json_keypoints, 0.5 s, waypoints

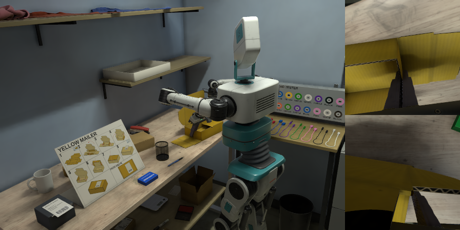R 463 -179 64, 1 7 -100, 5 -100 -7, 45. L 445 33 28, 42 2 -91, -5 100 0, 2. Base. Camera -863 1316 850, 71 -61 -35, -66 -75 -5
{"right": {"points": [462.1, -187.7, 183.7, 461.4, -146.4, 66.4, 464.6, -211.5, 61.7]}, "left": {"points": [394.2, 31.0, 137.0, 444.6, 44.1, 28.2, 445.6, 21.7, 28.4]}, "base": [0.0, 0.0, 0.000]}

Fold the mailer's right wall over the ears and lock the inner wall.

{"right": {"points": [464.4, -184.7, 155.7, 462.7, -151.8, 35.8, 465.9, -217.3, 35.7]}, "left": {"points": [394.9, 32.5, 130.4, 444.6, 44.0, 21.3, 445.5, 23.8, 21.5]}}
